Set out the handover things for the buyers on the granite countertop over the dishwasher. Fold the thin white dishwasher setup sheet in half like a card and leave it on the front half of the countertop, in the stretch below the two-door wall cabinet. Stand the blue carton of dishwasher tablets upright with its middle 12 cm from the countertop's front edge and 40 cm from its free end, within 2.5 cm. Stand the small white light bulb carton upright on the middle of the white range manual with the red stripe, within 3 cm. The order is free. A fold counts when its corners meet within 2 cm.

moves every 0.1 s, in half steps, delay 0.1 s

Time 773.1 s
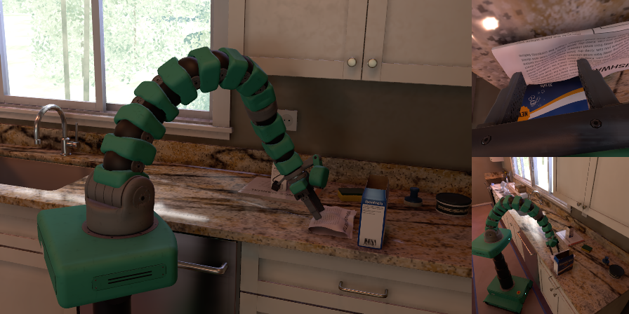C515 R570646623552584484529500596060e515542604

R519444534507502523500
R518448537506502525500
R517452539506502525500
R516452536507502523500
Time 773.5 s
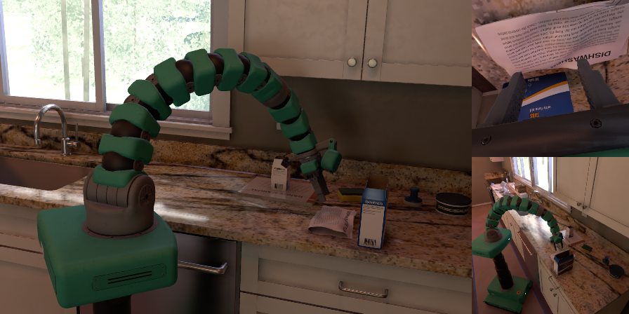C515 R574635631533594489530501595060e516539604

R513460533506502516500
R509468527504502511500
R502484514501500507500
R502492505
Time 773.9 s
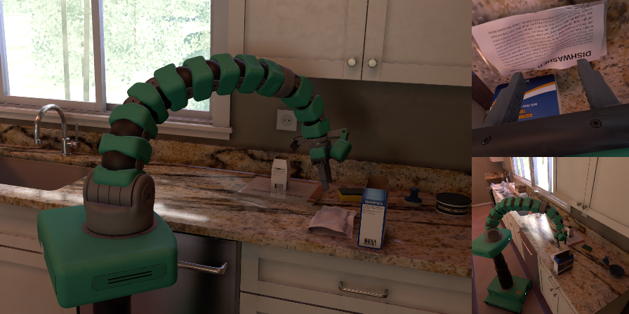C515 R576629637523597492532500595060e516539610

hold
hold
R496498505499496497530
R491498509500488496500
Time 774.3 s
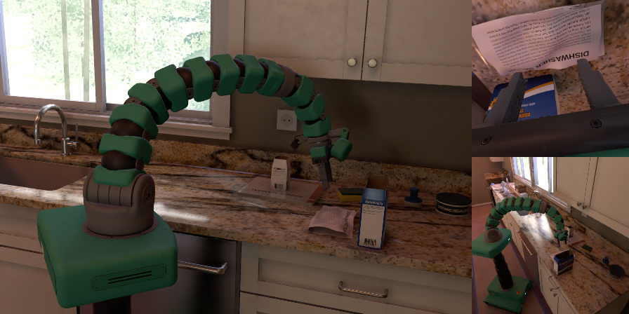C515 R576629637523597492530501595065e516539611

R483500516502480492500
R482500520503476490500
R474504525501472489500
R476502531502468487500
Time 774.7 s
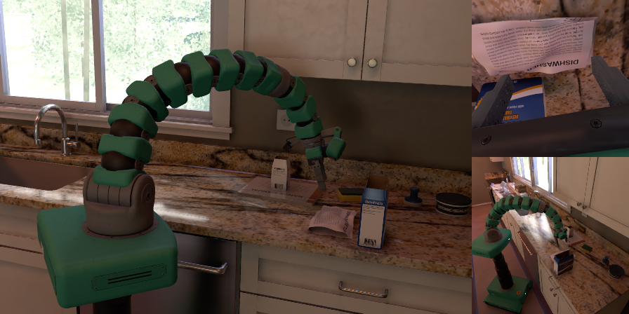C515 R572630642531595497513499599090e514536608

R471502533503466488500
R470502534503464488500
R472504531503466490500
R472504531503466490500
